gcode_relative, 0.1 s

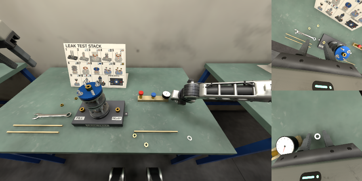R 487 -270 819, 48 -14 -87, -27 -96 1, 39. L 405 392 1122, 27 5 -96, 20 -98 0, 49. Base. Head 0 46. Camera 121 0 1281, 70 0 -72, 0 -100 0

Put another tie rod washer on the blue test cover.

T1 G91 G1 X-0.3 Y0.0 Z-1.1
